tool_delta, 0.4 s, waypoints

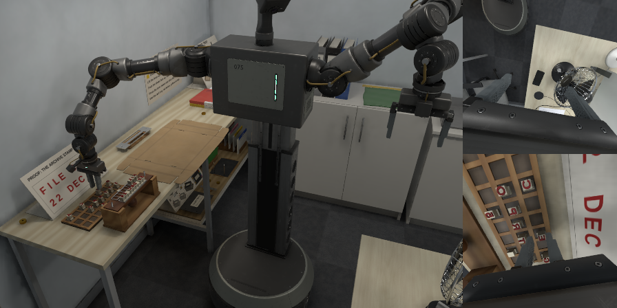R -583 918 1262, 0 100 0, -93 0 37, 25. L 464 475 845, 0 100 0, 91 0 -41, 110. Base. Camera 976, -1 52 85, 100 2 0

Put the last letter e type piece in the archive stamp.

R496503526500500500500 L500500500 B500500500
